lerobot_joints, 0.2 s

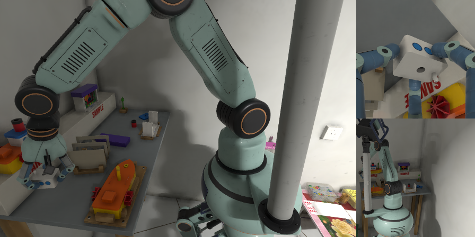R joints -22 24 101 -16 35 20, 496 182 99, 23 -1 -97, 95 23 22, 47, tips 0 -31 146, 28 15 146, -28 15 146. Torso joints 221. Base. Camera 111 515 495, 8 -88 -46, -99 -11 5
{"j1.pos": -22.0, "j2.pos": 23.7, "j3.pos": 101.3, "j4.pos": -15.6, "j5.pos": 34.6, "j6.pos": 19.8, "grip.pos": 33, "thumb_x.pos": 0.0, "thumb_y.pos": -31.1, "thumb_z.pos": 146.0, "index_x.pos": 27.9, "index_y.pos": 15.1, "index_z.pos": 145.9, "middle_x.pos": -27.8, "middle_y.pos": 14.8, "middle_z.pos": 145.8, "t1.pos": 220.8, "forward.pos": 0.0, "left.pos": 0.0, "turn_left.pos": 0.0}

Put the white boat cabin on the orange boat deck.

{"j1.pos": -22.7, "j2.pos": 20.6, "j3.pos": 104.2, "j4.pos": -15.9, "j5.pos": 38.4, "j6.pos": 37.5, "grip.pos": 23, "thumb_x.pos": 0.0, "thumb_y.pos": -25.3, "thumb_z.pos": 144.3, "index_x.pos": 18.1, "index_y.pos": 11.0, "index_z.pos": 142.4, "middle_x.pos": -18.7, "middle_y.pos": 10.9, "middle_z.pos": 142.8, "t1.pos": 220.8, "forward.pos": 0.0, "left.pos": 0.0, "turn_left.pos": 0.0}
